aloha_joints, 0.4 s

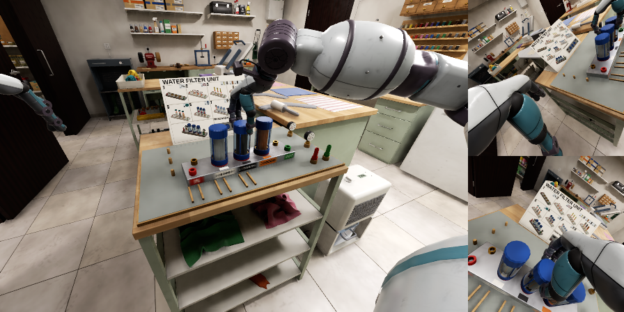R joints 9 99 44 122 76 -78 55, 646 -448 166, 0 0 -100, 96 -27 0, 50, tips 14 23 152, 35 93 154, 9 94 154. L joints 114 28 -43 95 75 -94 7, 797 49 226, 0 -1 -100, -65 76 -1, 119, tips 21 14 152, 30 -130 154, 6 -130 154. Torso joints 279. Camera 245 -59 390, 64 -56 -52, -66 -75 0
[1.992, 0.497, -0.753, 1.650, 1.309, -1.639, 0.116, 1.00, 0.021, 0.014, 0.152, 0.030, -0.130, 0.154, 0.006, -0.130, 0.154, 0.161, 1.730, 0.768, 2.125, 1.324, -1.355, 0.963, 0.42, 0.014, 0.023, 0.152, 0.035, 0.093, 0.154, 0.009, 0.094, 0.154, 0.279]

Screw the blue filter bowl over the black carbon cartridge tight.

[1.991, 0.499, -0.752, 1.648, 1.310, -1.638, 0.114, 1.00, 0.021, 0.013, 0.152, 0.030, -0.130, 0.154, 0.006, -0.130, 0.154, 0.166, 1.723, 0.765, 2.117, 1.345, -1.327, 0.896, 0.29, 0.028, 0.050, 0.147, 0.033, 0.081, 0.153, 0.008, 0.083, 0.151, 0.279]
